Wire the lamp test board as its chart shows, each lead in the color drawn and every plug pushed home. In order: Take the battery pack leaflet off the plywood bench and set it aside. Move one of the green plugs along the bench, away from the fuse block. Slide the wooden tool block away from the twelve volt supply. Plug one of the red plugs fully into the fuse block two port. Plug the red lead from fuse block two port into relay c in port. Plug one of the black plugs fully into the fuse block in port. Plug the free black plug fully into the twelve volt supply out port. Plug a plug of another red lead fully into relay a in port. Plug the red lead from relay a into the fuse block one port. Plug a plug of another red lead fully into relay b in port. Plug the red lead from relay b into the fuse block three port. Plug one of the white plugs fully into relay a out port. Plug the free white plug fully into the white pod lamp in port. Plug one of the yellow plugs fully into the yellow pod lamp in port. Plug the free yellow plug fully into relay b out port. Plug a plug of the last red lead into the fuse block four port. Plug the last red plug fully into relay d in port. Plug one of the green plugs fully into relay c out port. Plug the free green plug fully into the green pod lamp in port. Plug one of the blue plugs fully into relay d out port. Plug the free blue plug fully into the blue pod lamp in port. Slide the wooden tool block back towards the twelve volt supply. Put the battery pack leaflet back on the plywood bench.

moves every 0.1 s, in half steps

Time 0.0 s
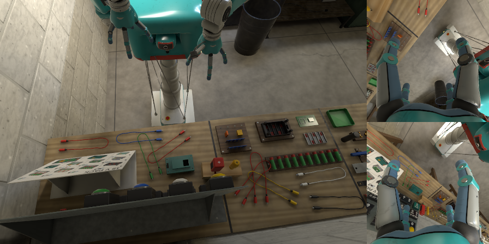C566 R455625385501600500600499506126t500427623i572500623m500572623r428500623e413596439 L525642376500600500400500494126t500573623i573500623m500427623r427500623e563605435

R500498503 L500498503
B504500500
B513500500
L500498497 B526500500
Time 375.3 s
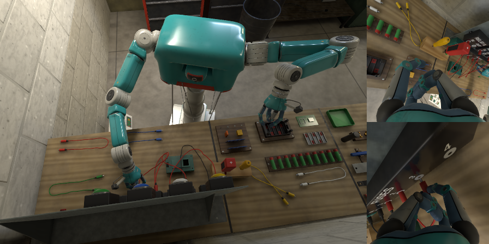C566 R450735268521580443484560578000t500522580i506500620m500492598r485500625e424699369 L591682327487580441483440422000t500478580i515500623m500508598r485500623e662643392

R501496493
hold
hold
hold
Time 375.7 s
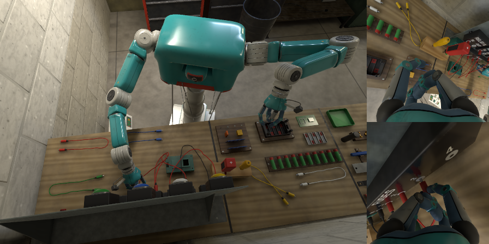C566 R450735267521580443484560578000t500522580i506500620m500493598r485500625e425699368 L591682327487580441483440422000t500478580i515500623m500508598r485500623e662643392

R499498499
R499498496
hold
R501496499
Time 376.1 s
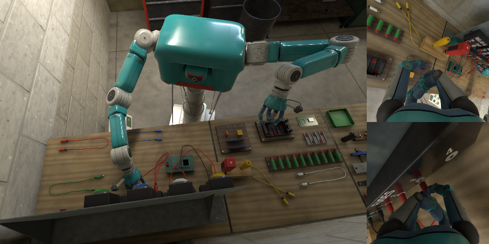C566 R450735267521580444484560578000t500522580i506500620m500493598r485500625e425698368 L591682328487580441483440422000t500478580i515500623m500508598r485500623e662643392

hold
hold
hold
R500496497501500496500
R500498494501500487500
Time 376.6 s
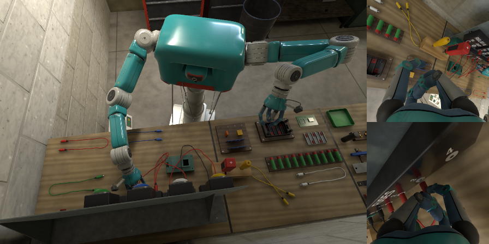C566 R450735267522580444484560579000t500522580i506500620m500493598r485500625e425698368 L591682328487580441483440422000t500478580i515500623m500508598r485500623e662643392

R499498493501500479500
R497500494502500472500
R497500494504500465500
hold
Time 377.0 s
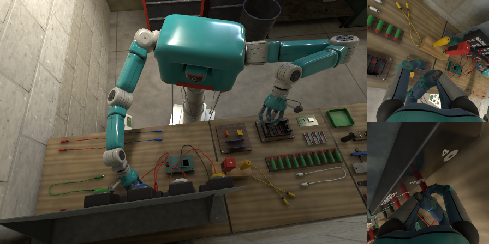C566 R450735266535576445494560580000t500522580i506500619m500493598r485500625e427698367 L591682328487580441483440422000t500478580i515500623m500508598r485500623e662643392

R501496496497500509500
R504494496496500530500
R506492494495500537500
R506492494495500528500
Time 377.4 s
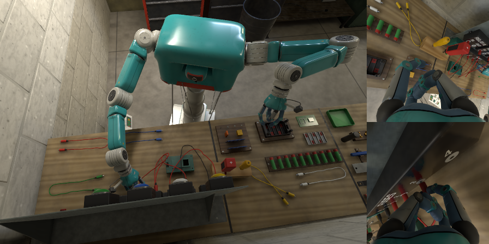C566 R450735266527579445487560579000t500522580i505500619m500492598r485500625e427697367 L591682328487580441483440422000t500478580i515500623m500508598r485500623e662643392

R504494496496500516500
hold
hold
Ri494500497m500492496r512500494
Ri509500500m500490489r494500499
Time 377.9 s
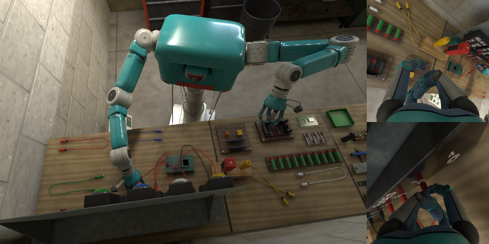C566 R450734266521580444483560578000t500522580i505500619m500493599r485500625e426697367 L591682328487580441483440422000t500478580i515500623m500508598r485500623e662643392

Rr491500499
Ri509500500r491500499
Ri512500502r498500499
Ri506500503r504500499
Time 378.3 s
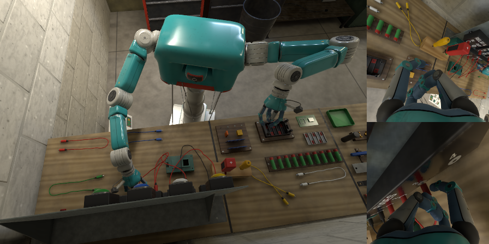C566 R450735265521580443483560578000t500522580i515500619m500492598r477500623e427697366 L591682327487580441483440422000t500478580i515500623m500508598r485500623e662643392

Ri502500503r506500500
Rm500491489
Ri498500501r503500500
hold
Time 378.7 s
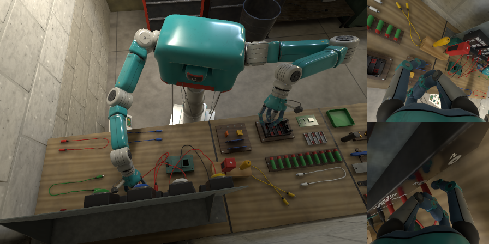C566 R450735265521580443483560578000t500522580i518500622m500493599r482500623e427697366 L591682327487580441483440422000t500478580i515500623m500508598r485500623e662643392

hold
R500498506500506500500
R503500511500512500500
R503502514500514500500
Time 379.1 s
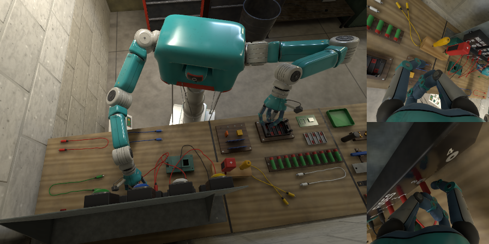C566 R450735266519580443486560579000t500522580i517500623m500492598r483500623e426698367 L591682327487580441483440422000t500478580i515500623m500508598r485500623e662643392

R503500514500514500500
R503498511500512500500
R502500510500510500500
hold
